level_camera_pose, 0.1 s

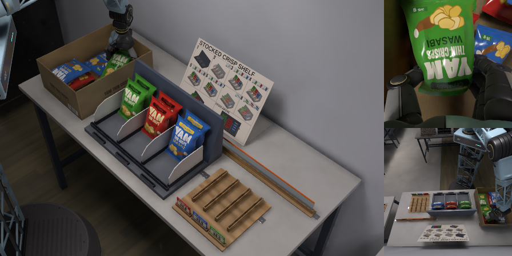R -320 1422 1817, -7 100 4, -83 -8 55, 72, tips 0 -50 176, 30 46 178, 0 45 178, -30 44 178. Base. Camera 1472, 0 72 70, 100 0 0
R420856704493600504417492555072t500500500i500500500m500500500r500500500 B500500500

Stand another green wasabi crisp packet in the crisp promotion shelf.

R420845704495600502417495555070t500501500i500499500m500499500
